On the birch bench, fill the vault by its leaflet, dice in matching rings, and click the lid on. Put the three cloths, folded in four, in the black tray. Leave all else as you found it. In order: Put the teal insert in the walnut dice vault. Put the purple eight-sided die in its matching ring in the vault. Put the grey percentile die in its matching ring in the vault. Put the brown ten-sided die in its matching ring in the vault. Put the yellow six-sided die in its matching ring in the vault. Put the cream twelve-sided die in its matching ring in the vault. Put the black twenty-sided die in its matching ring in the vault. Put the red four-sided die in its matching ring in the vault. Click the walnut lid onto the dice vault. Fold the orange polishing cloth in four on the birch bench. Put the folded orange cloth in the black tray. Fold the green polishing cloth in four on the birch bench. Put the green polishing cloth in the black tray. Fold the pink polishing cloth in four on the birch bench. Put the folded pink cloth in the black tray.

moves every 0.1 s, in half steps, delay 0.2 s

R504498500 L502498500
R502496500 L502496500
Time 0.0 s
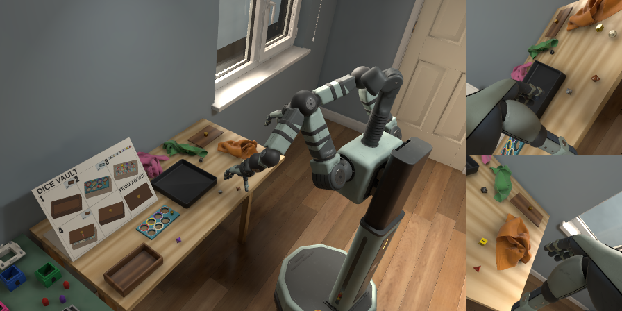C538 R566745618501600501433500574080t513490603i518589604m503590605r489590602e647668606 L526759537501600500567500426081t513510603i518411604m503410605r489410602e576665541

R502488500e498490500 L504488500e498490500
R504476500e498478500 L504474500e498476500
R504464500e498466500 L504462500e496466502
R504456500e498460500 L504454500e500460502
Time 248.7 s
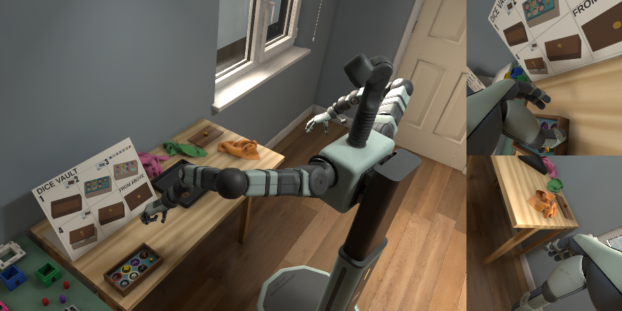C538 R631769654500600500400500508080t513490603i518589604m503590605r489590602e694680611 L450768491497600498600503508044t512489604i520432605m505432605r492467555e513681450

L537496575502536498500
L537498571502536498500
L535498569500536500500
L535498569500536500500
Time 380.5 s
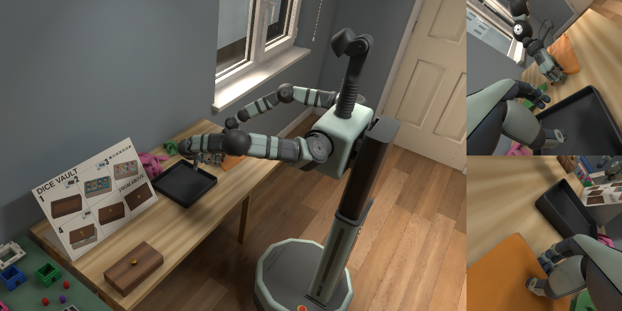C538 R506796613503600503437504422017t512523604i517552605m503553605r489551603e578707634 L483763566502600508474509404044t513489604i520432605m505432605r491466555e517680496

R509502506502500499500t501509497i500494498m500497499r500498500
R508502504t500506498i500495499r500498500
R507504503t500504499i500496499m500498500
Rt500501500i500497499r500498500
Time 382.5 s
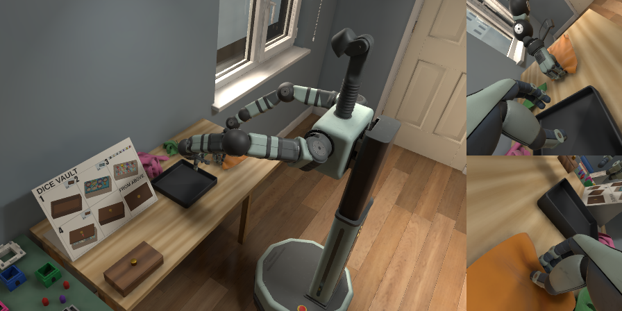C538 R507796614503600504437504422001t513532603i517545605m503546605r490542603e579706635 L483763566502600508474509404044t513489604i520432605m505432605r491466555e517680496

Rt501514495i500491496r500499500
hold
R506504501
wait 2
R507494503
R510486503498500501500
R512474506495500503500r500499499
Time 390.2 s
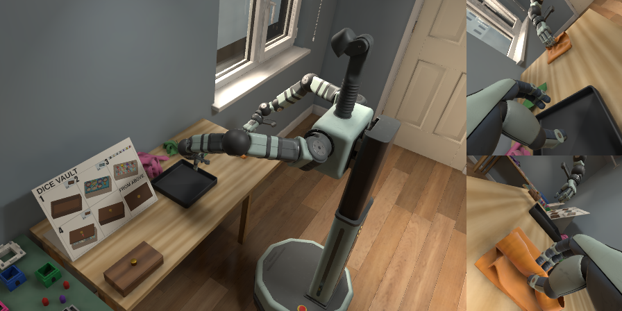C538 R539791653475593471440462429022t513522604i518557605m503557605r489559603e613709670 L483763566502600508474508404044t513489604i520432605m505432605r491466555e517680496

hold
hold
R503498500
hold
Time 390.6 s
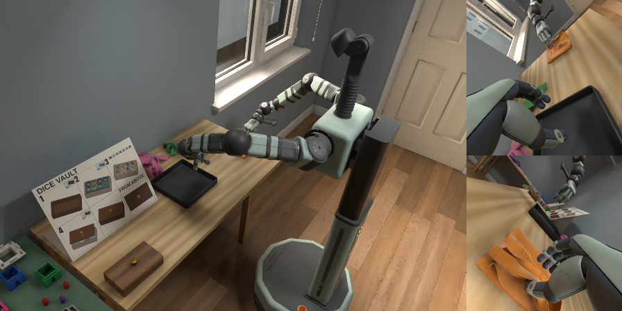C538 R540790653475593471440462429031t513517604i518561605m503561605r490561602e613709670 L483763566502600508474508404044t513489604i520432605m505432605r491466555e517680496

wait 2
R504500502502500499500
R506502505505500497500
R506502508507500493500
R507504510510500490500
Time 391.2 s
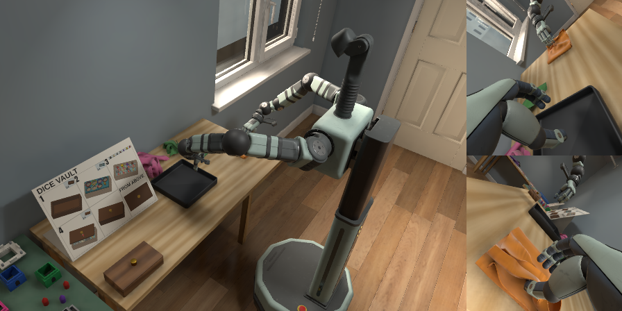C538 R540790654476593472440463429031t513517604i518561605m503561605r490561602e613709670 L483763566502600508474508404044t513489604i520432605m505432605r491466555e517680496

R506504513510500490500
R508504511511500492500
R509502516511500492500
R513502518509500491500
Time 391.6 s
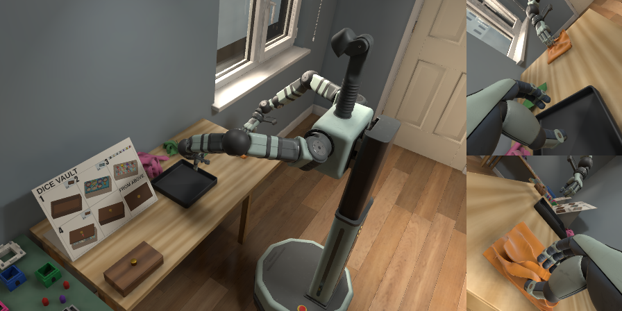C538 R541792656481596478438471427031t513517604i518561605m503561605r490561602e612705669 L483763566502600508474508404044t513489604i520432605m505432605r491466555e517680496

R516502523505500494500
R518502526505500497500
R519500531503500498500
R522498531503500498500
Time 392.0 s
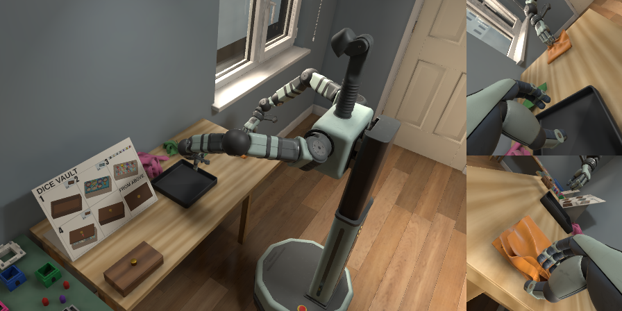C538 R544792661487598484436479426031t513517604i518561605m503561605r490561602e611703669 L483763566502600508474508404044t513489604i520432605m505432605r491466555e517680496

R523492526503502498500
R519484521502506499500e523488508
R519474513500510500500
R519468509500514500500
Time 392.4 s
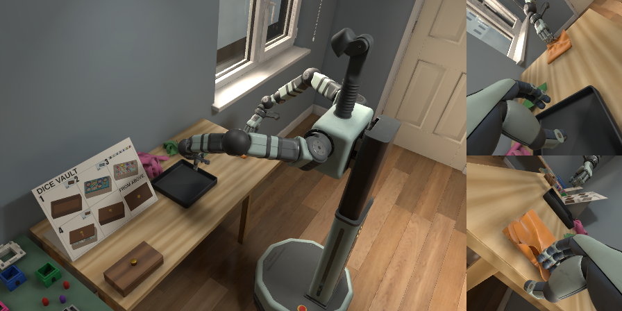C538 R548792667488598487436482425031t513517604i518561605m503561605r490561602e613702670 L483763566502600508474508404044t513489604i520432605m505432605r491466555e517680496

R516466506500514500500
R513468505500514500500
R516468506500514500500
R516466506500512500500
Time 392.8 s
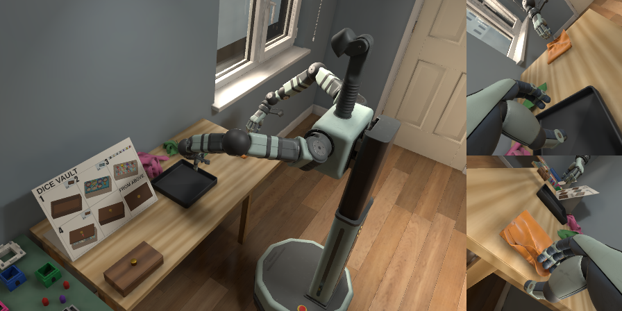C538 R551786670487598488429482432031t513517604i518561605m503561605r490561602e619695673 L483763566502600508474508404044t513489604i520432605m505432605r491466555e517680496

R517466507500512500500
R516468506500514500500
R513476505499512498500
R510482503500506500500
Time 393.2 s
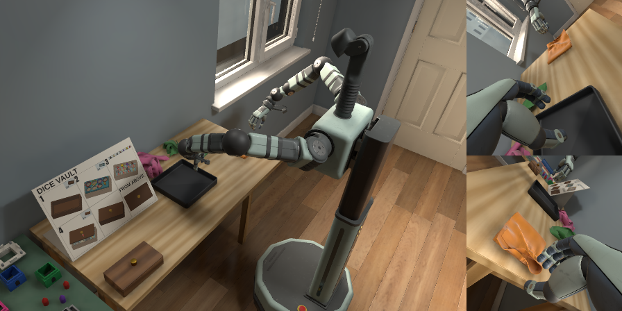C538 R554779672486598489423482439031t513517604i518561605m503561605r490561602e625688673 L483763566502600508474508404044t513489604i520432605m505432605r491466555e517680496

R506490501500502500500
hold
hold
L511500512500504500500t500498500i500502500m500501500
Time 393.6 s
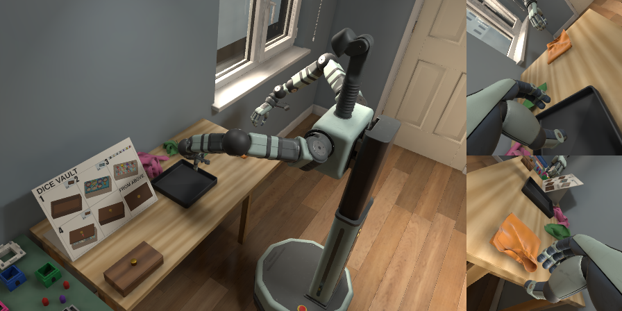C538 R556776673486598490419482444031t513517604i518561605m503561605r490561602e628684673 L483763566502600508474508404044t513489604i520432605m505432605r491466555e517680496

L521502529500508500500t500496500
L531506547500510500500t500491500i500504500m500504500r500500498
L536508558500512500500t500499500i500501500m500501500r501500500
L539508563500514500500t500502500r500500501
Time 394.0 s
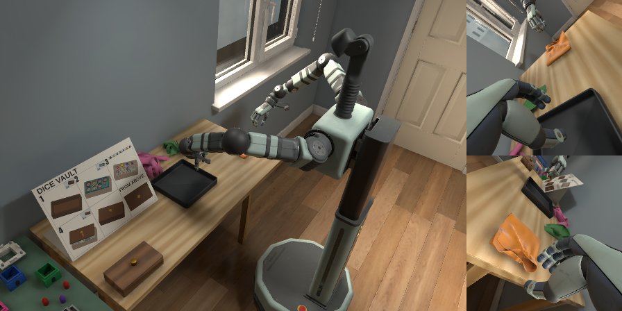C538 R556776672486598490419483444031t513517604i518561605m503561605r490561602e628684673 L485763569503600508472508404042t513488604i520434605m505433605r491466555e517680498

L539506563500514500500i500499500r500500501
L538506561501514502500
L538506561501514502500
L540508560500514500500
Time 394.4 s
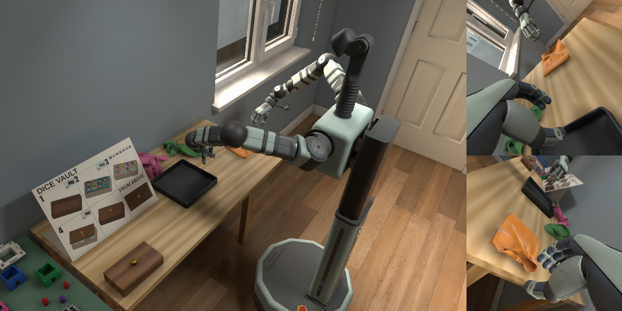C538 R556776673486598490419483444031t513517604i518561605m503561605r490561602e628684673 L493766582504600507463508408040t513486604i520435605m505434605r492466556e515680508

L539508563500512500500
L539506563500512500500
L538506561498514501500
L538506561501514502500
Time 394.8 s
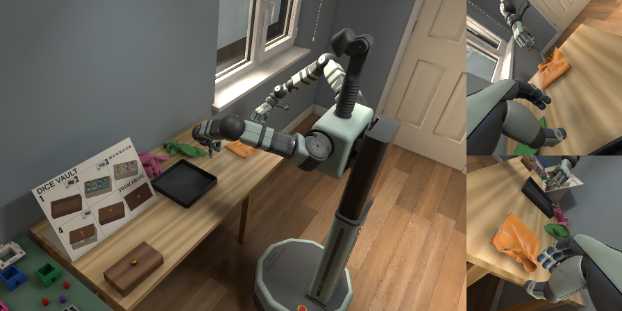C538 R556776673486598490419483444031t513517604i518561605m503561605r490561602e628684673 L501767595504600507454508412040t513487604i520435605m505434605r492466556e514681520

L540508560501514502500
L539510558500514500500
L539512558500512500500e508528560
L539516558500512500500e510532556
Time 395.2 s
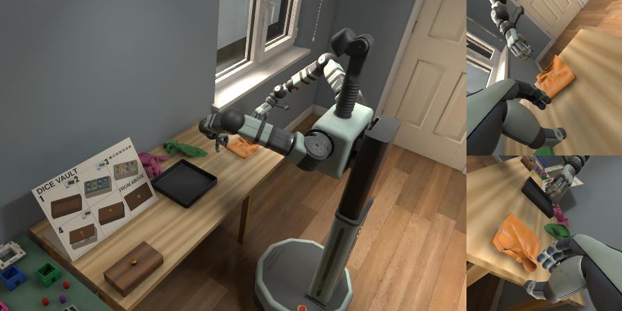C538 R556776673486598490419482444031t513517604i518561605m503561605r490561602e628684673 L509769609504600506445507417040t513487604i520435605m505434605r492466556e515683532

L537520557501512502500
L538524554501510502500
L537528552501510502500
L537530552500510500500
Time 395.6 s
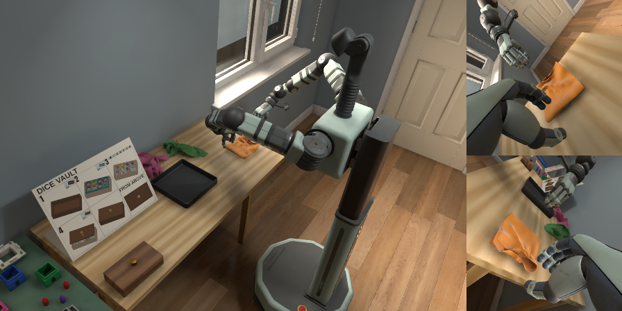C538 R556776673486598490419482444031t513517604i518561605m503561605r490561602e628684673 L517773622505600505437507422040t513487604i520435605m505434605r492466555e517688544

L537532550500508500500
L531538541500506500500
L526544533501506502500
R500498497 L515540518
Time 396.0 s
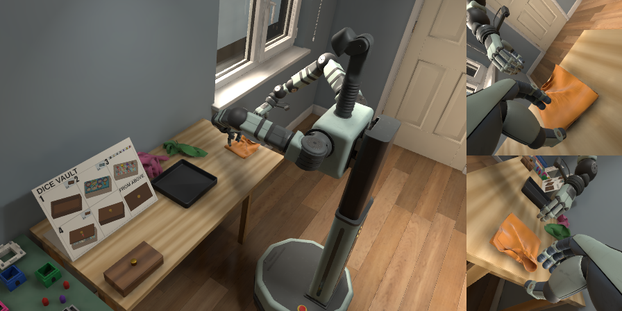C538 R556776673486598490419482444031t513517604i518561605m503561605r490561602e628684673 L524779633505600505432507427040t513487604i520435605m505434605r492466555e522696556

L507532507
L502518499500500500500
hold
hold
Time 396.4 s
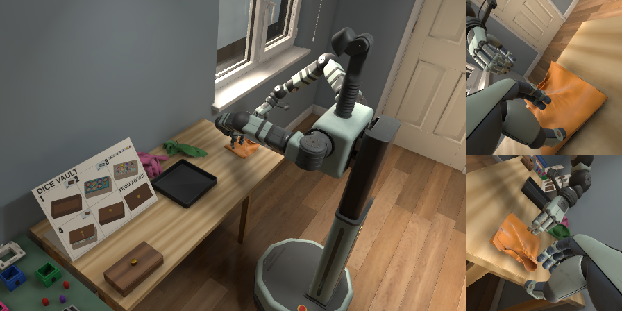C538 R556776673486598490419482444031t513517604i518561605m503561605r490561602e628684673 L528788639505600505430507429040t513487604i520435605m505434605r492466555e526704562

hold
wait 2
L498498494
hold
hold
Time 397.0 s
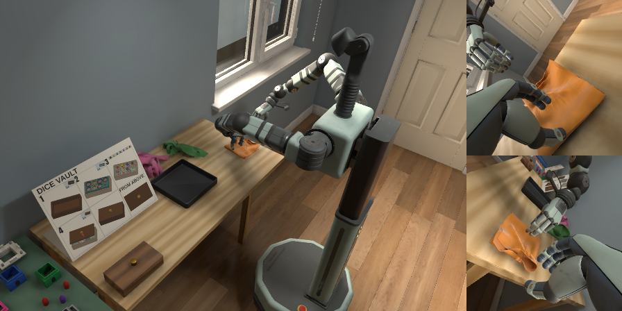C538 R556776673486598490419482444031t513517604i518561605m503561605r490561602e628684673 L528789639505600504430506429040t513487604i520435605m505434605r492466555e527705563

hold
L502500496
L502504496
L500508497
L500508497
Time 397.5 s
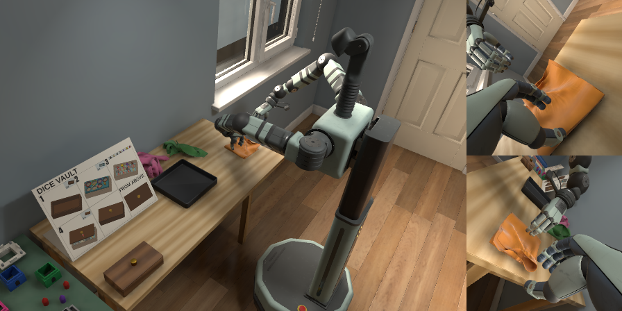C538 R556776673486598490419482444031t513517604i518561605m503561605r490561602e628684673 L528789638505600504430506429040t513487604i520435605m505434605r492466555e526705562

L500508497
L500510497
L502510496
L502510496
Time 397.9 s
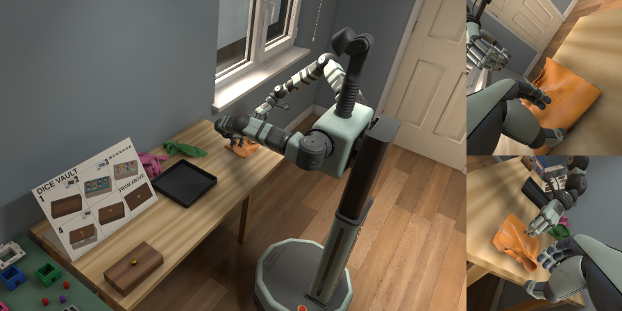C538 R556776673486598490419482444031t513517604i518561605m503561605r490561602e628684673 L527791638505600504430506429040t513487604i520435605m505434605r492466555e527706563

L499510496
L499508496
L500506497
hold
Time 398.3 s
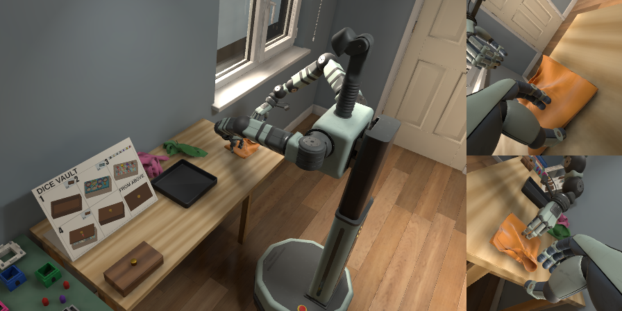C538 R556776673486598490419482444031t513517604i518561605m503561605r490561602e628684673 L527794638505600504430506429040t513487604i520435605m505434605r492466555e527709563

hold
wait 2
L500500497
L500502497
L502504496
